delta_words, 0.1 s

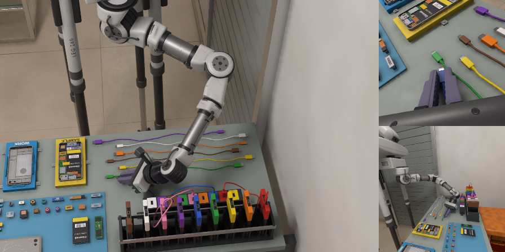R -177 1609 1110, -75 60 28, 35 0 94, 11. Base. Camera 1624, 2 77 64, 100 -3 0

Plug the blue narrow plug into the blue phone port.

R up 4 away 1 tipright 1 close 11 B500500500
